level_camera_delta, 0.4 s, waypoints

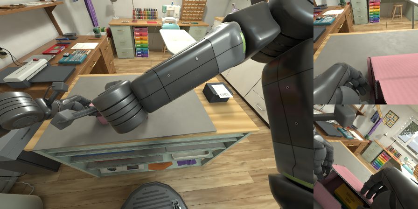R -134 288 262, -13 95 30, -38 -32 87, 21, tips 15 29 124, 21 66 126, 4 64 125, -13 65 121, -27 67 109. L -272 375 294, 48 86 16, 41 -6 -91, 14, tips 15 -33 124, 21 -62 125, 4 -62 125, -12 -63 121, -27 -65 109. Base. Head -9 39. Camera 468, 2 74 67, 100 -3 0

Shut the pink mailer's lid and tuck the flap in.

R500501502500500500499t500500500i500498500m500500500r500500500 L485490506503513506501t496501500i499500500m500500500r500500500l500500500 B500500500
